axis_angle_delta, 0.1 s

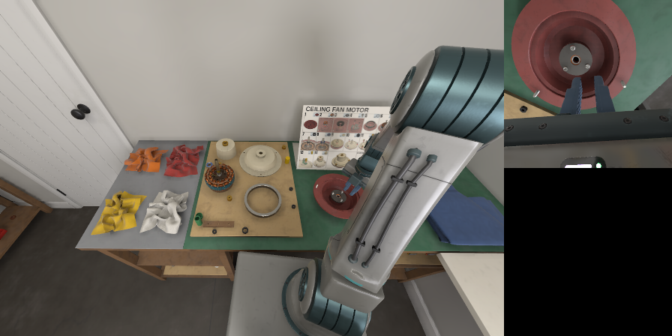R 425 -172 121, 0 0 -100, -72 -69 0, 17. Base. Camera 0 158 717, 64 7 -77, 10 -99 0

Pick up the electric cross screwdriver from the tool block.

position: 0.1 -1.2 3.6; rotation: 0.00 0.00 1.00 6.5; gripper: 2.3
base: 0.0 0.0 0.0
